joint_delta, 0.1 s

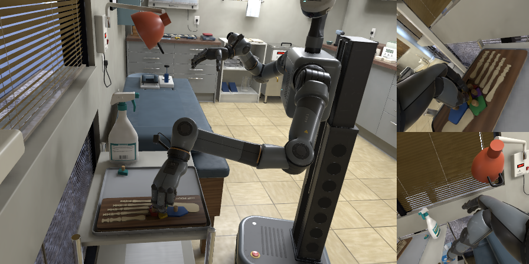R joints 25 57 -3 135 -122 60 -97, 479 -45 1131, 24 80 -54, 97 -18 17, 96, tips 17 -13 122, 29 106 124, 6 107 125, -18 107 121. L joints 7 52 3 90 13 -90 78, 503 625 860, 2 4 -100, -17 -98 -4, 2, tips 16 -37 124, 24 -56 125, 6 -55 124, -14 -43 56. Torso joints 609. Camera 333 1336 1414, 10 -91 -40, -99 -14 6

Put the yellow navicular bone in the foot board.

R501500499499499500500500 L500499499498500502500501t500501500i500499500m500499500r500500500
